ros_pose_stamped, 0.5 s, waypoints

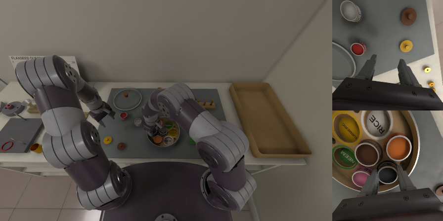R 377 80 51, 0 0 -100, -86 51 0, 46. L 401 337 132, 0 0 -100, -81 59 0, 56. Base. Head 0 55. Camera 15 2 790, 57 0 -82, 0 -100 0
right_pose: {position: {x: 0.3771, y: 0.0799, z: 0.0511}, orientation: {x: -0.495, y: 0.869, z: 0.002, w: 0.002}}
right_gripper: {position: 0.0463}
left_pose: {position: {x: 0.4009, y: 0.3370, z: 0.1318}, orientation: {x: -0.453, y: 0.892, z: -0.001, w: 0.001}}
left_gripper: {position: 0.0557}
base: {forward: 0.0000, left: 0.0000, turn_left: 0.000}
head: {pan: 0.000, tilt: 0.959}

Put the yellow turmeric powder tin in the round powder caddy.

right_pose: {position: {x: 0.3769, y: 0.0798, z: 0.0632}, orientation: {x: -0.495, y: 0.869, z: 0.001, w: 0.002}}
right_gripper: {position: 0.0613}
left_pose: {position: {x: 0.4103, y: 0.3289, z: 0.1309}, orientation: {x: -0.437, y: 0.899, z: 0.002, w: 0.008}}
left_gripper: {position: 0.0677}
base: {forward: -0.0001, left: 0.0000, turn_left: 0.000}
